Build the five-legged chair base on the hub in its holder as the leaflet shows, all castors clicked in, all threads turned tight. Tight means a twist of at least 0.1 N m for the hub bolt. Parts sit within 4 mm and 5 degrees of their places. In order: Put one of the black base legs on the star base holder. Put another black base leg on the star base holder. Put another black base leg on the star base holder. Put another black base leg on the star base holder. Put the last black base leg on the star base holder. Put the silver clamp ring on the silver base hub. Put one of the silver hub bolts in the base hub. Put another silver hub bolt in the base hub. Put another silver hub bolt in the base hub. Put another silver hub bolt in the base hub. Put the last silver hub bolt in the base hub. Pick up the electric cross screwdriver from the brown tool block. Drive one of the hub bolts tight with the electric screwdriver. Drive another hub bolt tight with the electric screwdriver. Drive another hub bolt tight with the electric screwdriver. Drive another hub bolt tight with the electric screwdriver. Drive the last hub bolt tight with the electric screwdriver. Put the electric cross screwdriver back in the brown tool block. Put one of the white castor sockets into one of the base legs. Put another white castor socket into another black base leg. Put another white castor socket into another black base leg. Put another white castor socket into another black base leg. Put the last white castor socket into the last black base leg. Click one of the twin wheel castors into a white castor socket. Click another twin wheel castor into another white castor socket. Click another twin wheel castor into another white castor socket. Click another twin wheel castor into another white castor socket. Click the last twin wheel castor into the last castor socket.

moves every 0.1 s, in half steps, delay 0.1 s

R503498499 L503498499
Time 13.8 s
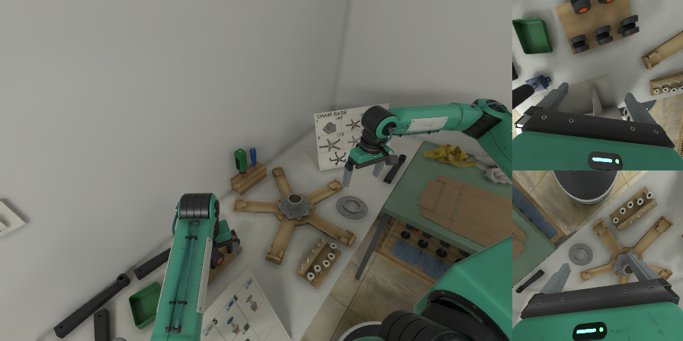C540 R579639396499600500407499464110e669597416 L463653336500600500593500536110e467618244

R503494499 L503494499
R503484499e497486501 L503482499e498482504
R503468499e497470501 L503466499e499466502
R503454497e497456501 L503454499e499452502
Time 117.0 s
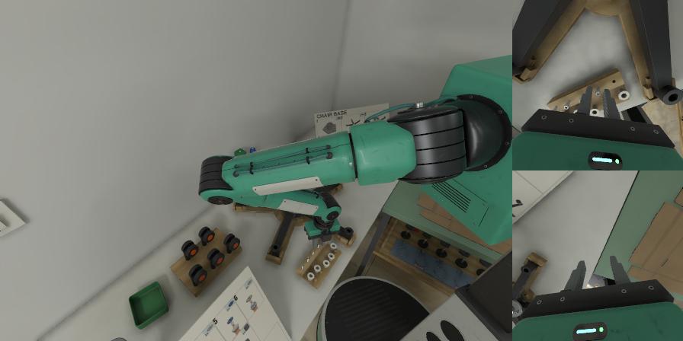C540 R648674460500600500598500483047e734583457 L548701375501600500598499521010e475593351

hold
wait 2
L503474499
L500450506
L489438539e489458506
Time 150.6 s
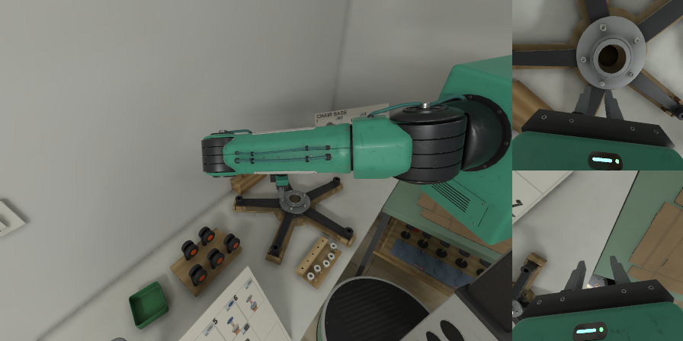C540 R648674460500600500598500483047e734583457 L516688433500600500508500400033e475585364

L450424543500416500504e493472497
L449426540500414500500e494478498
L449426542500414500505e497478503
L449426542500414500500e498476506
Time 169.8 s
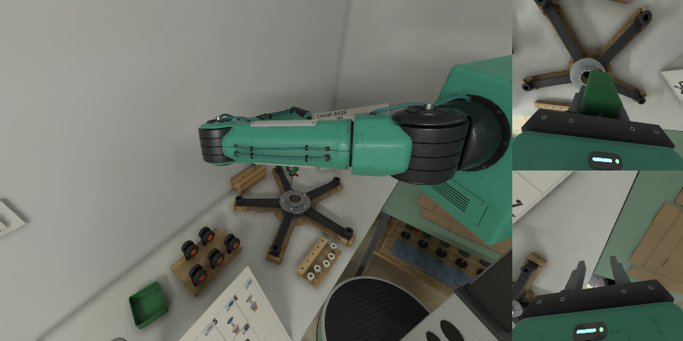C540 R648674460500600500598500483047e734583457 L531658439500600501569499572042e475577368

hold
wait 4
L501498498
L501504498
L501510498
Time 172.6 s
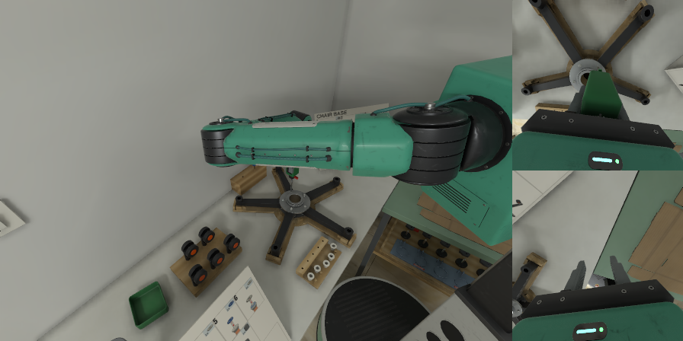C540 R648674460500600500598500483047e734583457 L532661439500600500572500569042e476579369

L499512497502502501500
L499514497
hold
hold
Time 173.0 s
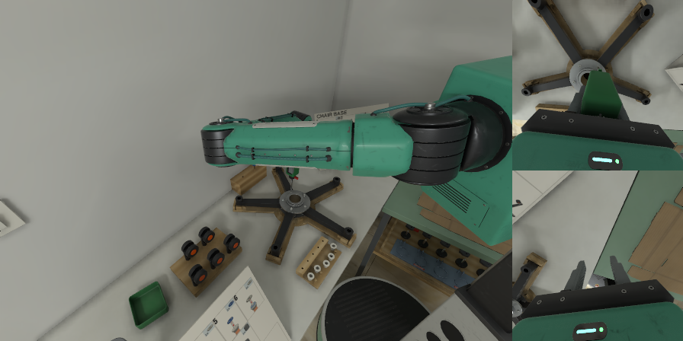C540 R648674460500600500598500483047e734583457 L532661439500600500573500568042e476579369

L498512499500502500500
hold
hold
L499512497
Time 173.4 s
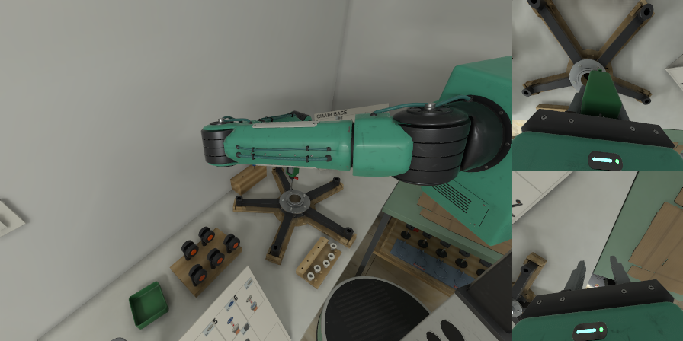C540 R648674460500600500598500483047e734583457 L532661439500600500574500568042e476579369

L497512497503502499500
hold
L498512499
L498512499
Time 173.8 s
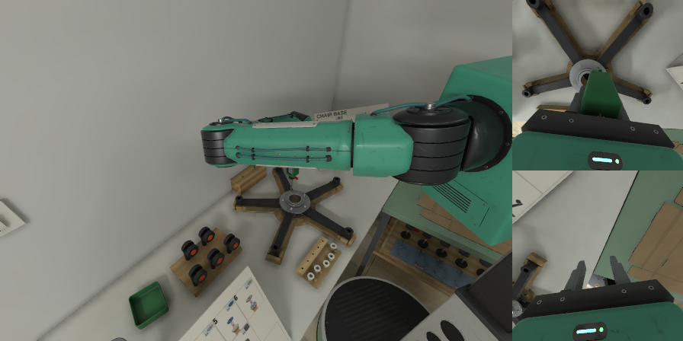C540 R648674460500600500598500483047e734583457 L532662439500600500574500567042e476580369

L499512497500502500500
L499512497
L499514497
hold
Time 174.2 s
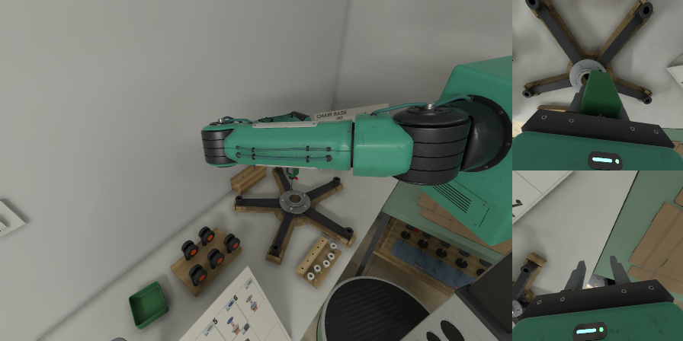C540 R648674460500600500598500483047e734583457 L532662439500600500575500566042e476580369

L499512497502502501500
hold
L500498500500502500500
hold
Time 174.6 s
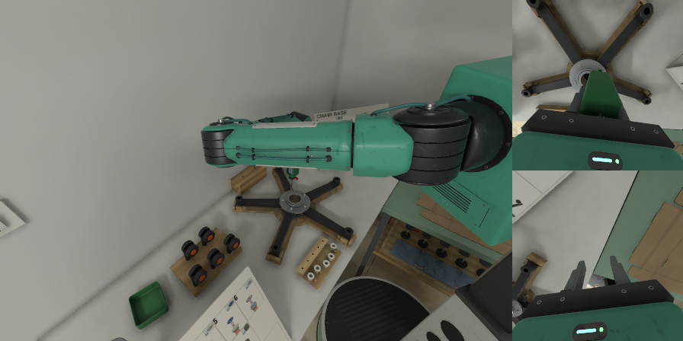C540 R648674460500600500598500483047e734583457 L532662439500600500574500567042e476580369

hold
hold
hold
L501498498502490501500
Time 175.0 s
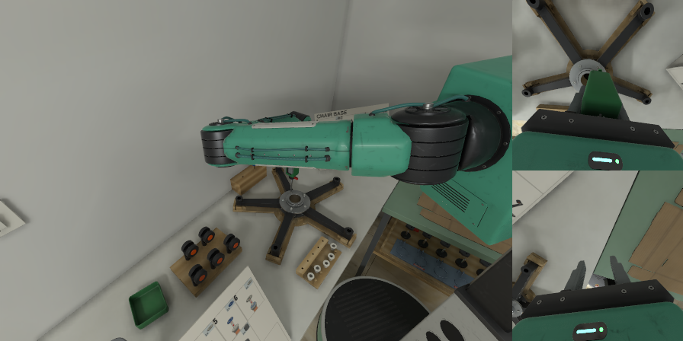C540 R648674460500600500598500483047e734583457 L532662439500600500574500567042e476580369

L502496501502480501500
L502492501500482500500
L500484500
L501472498
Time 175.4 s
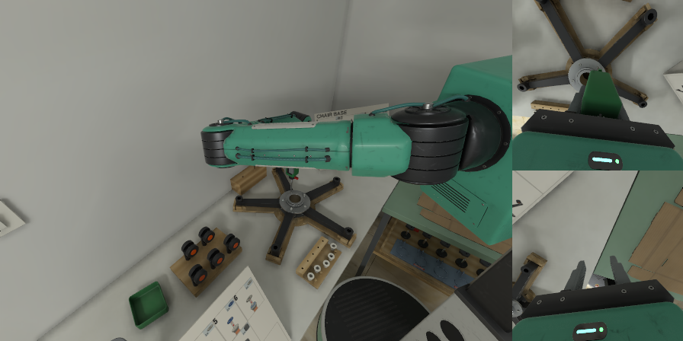C540 R648674460500600500598500483047e734583457 L532661439500600500567500574042e476580369

L501462492
L499460465502502501500
L496464436
L492478413500504500500
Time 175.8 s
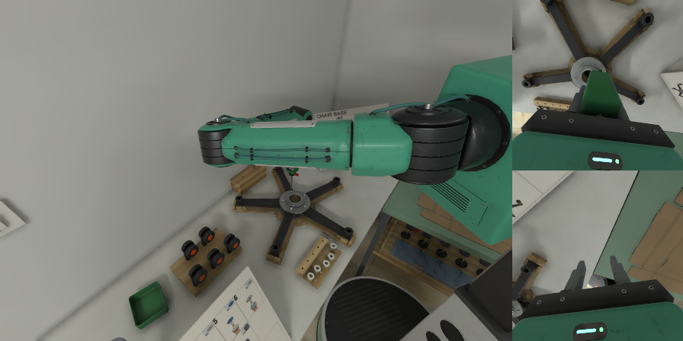C540 R648674460500600500598500483047e734583457 L531655437500600500567500574042e474578366

L493492406500504500500e478484426
L493506415e483486435
L495514433500502500500
L498522458
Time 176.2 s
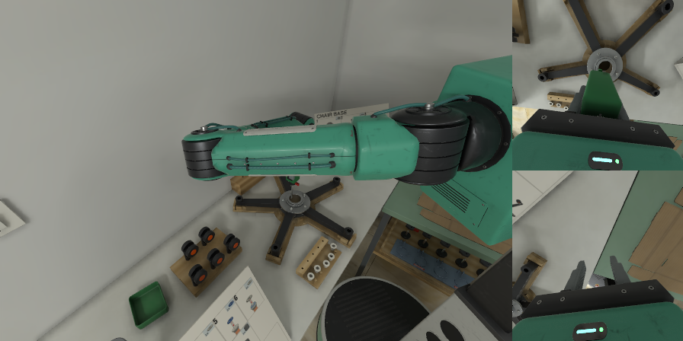C540 R648673460500600500598500483047e734583457 L530653419500600501569499573042e470574351

L501524481
L502514494
hold
hold
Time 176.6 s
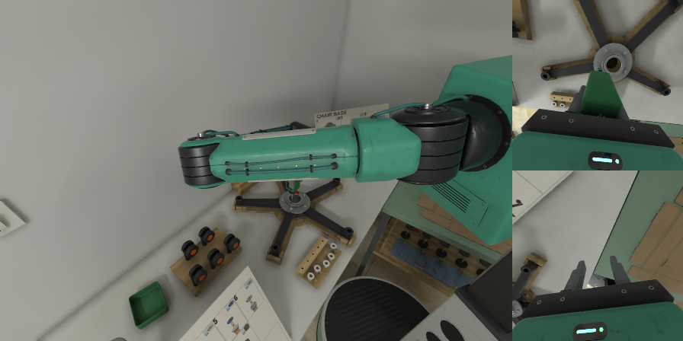C540 R648674460500600500598500483047e734583457 L529658414500600501569499572042e469575347

hold
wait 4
L500500500
L500504500
L500510500
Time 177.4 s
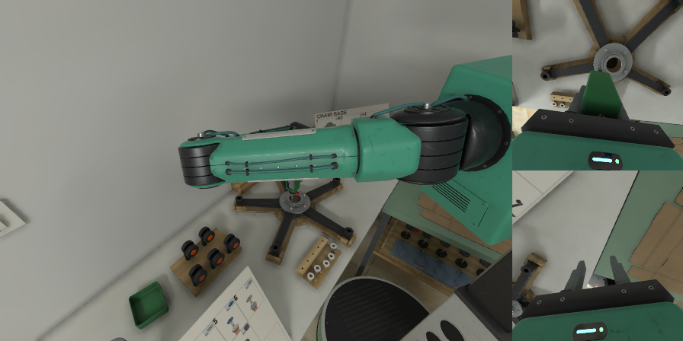C540 R648674460500600500598500483047e734583457 L529658414500600501569499572042e469575347

L503510499
L503510499
L501512498502502501500
hold
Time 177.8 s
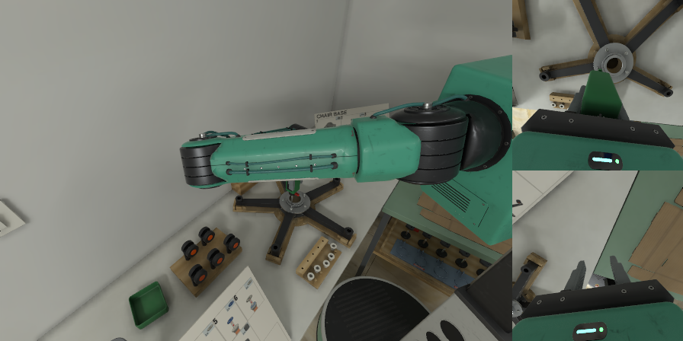C540 R648674460500600500598500483047e734583457 L529660414500600500569500572042e470576348

L498510499
L498512499
L498512499502502501500
hold
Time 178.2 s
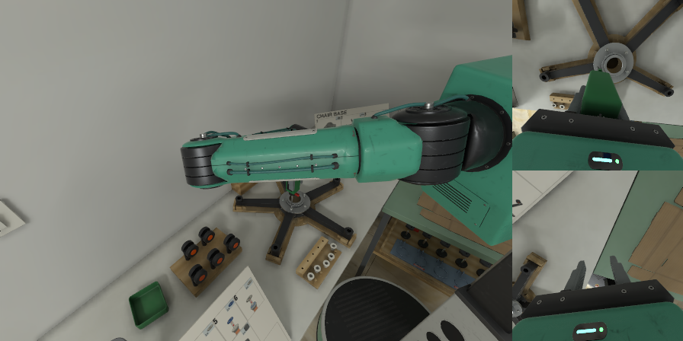C540 R648674460500600500598500483047e734583457 L529661414500600500570500572042e470577348

hold
hold
L498512499503502499500
hold
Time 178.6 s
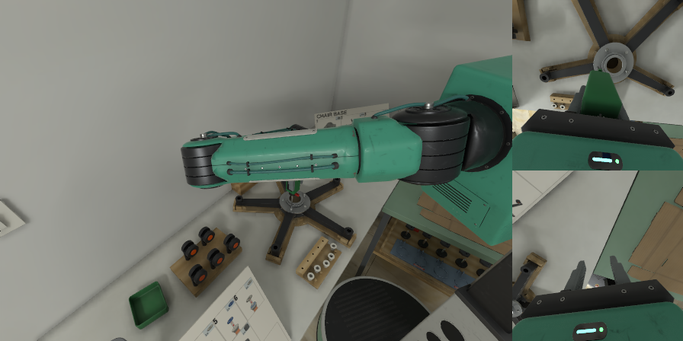C540 R648674460500600500598500483047e734583457 L529661414500600500570500571042e470577348

hold
L500510500502502501500
hold
L499510497
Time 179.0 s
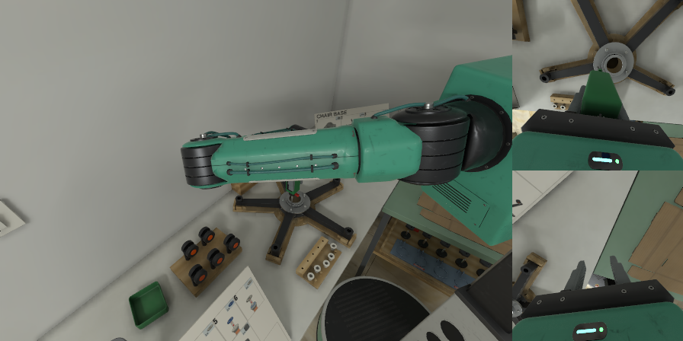C540 R648674460500600500598500483047e734583457 L529661414500600500571500570042e470577348

L499512497
L499512497503502499500
hold
hold
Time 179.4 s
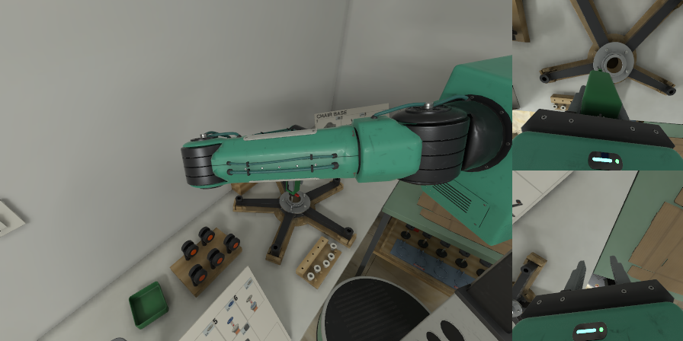C540 R648674460500600500598500483047e734583457 L529661414500600500572500570042e470577348

hold
L500510500502502501500
L500512500
hold
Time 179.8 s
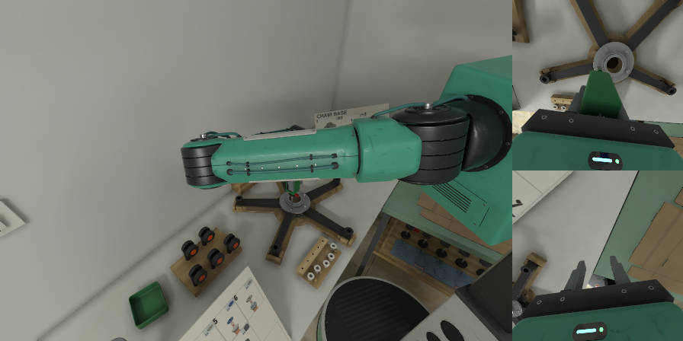C540 R648674460500600500598500483047e734583457 L529661414500600500572500569042e470577348

hold
L499510497503502499500
L499510497
L499512497
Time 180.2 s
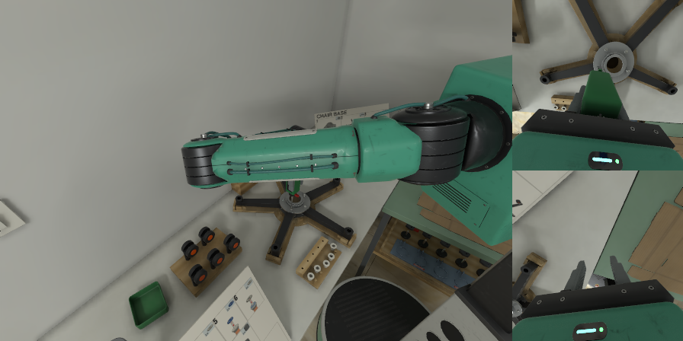C540 R648674460500600500598500483047e734583457 L529662414500600500573500568042e470577348

hold
hold
L498512499502504501500
L500498500500500500500
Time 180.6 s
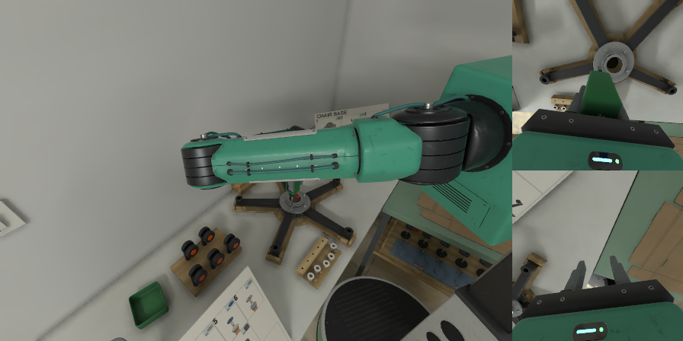C540 R648674460500600500598500483047e734583457 L529662414500600500573500569042e470577348

hold
hold
hold
hold
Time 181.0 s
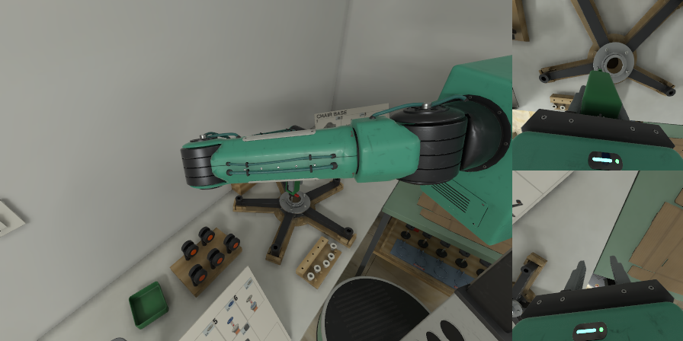C540 R648674460500600500598500483047e734583457 L529662414500600500571500571042e470577348

L501498498502494501500
L503496499502484501500
L503492499502486501500
L502484501
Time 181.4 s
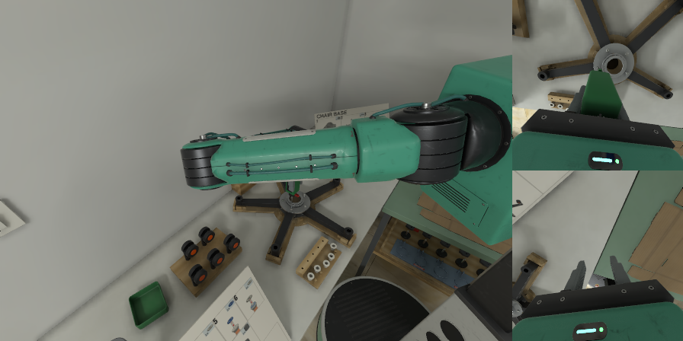C540 R648674460500600500598500483047e734583457 L529662414500600500566499575042e470577348

L502472501500498500500
L506464502
L522462520500502500500
L541464543499506502500
